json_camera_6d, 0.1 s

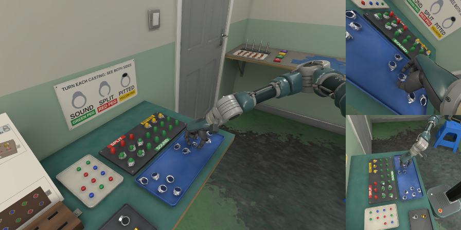R 88 120 786, -2 84 55, -90 -26 37, 17, tips 15 24 125, 15 69 125, 6 43 74, -10 40 66, -21 39 59. Base. Camera 550, 1 -84 -55
{"arm": {"position": [0.088, 0.120, 0.786], "rotation": [-0.445, 0.485, -0.753, -0.895, -0.255, 0.365], "gripper": 0.017, "thumb": [0.015, 0.024, 0.125], "index": [0.015, 0.069, 0.125], "middle": [0.006, 0.043, 0.074], "ring": [-0.010, 0.040, 0.066], "little": [-0.021, 0.039, 0.059]}, "base": [0.000, 0.000, 0.000]}

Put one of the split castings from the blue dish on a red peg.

{"arm": {"position": [0.088, 0.121, 0.786], "rotation": [-0.446, 0.485, -0.752, -0.895, -0.256, 0.365], "gripper": 0.009, "thumb": [0.016, 0.030, 0.124], "index": [0.015, 0.066, 0.125], "middle": [0.006, 0.043, 0.074], "ring": [-0.010, 0.040, 0.066], "little": [-0.021, 0.039, 0.059]}, "base": [0.000, 0.000, 0.000]}
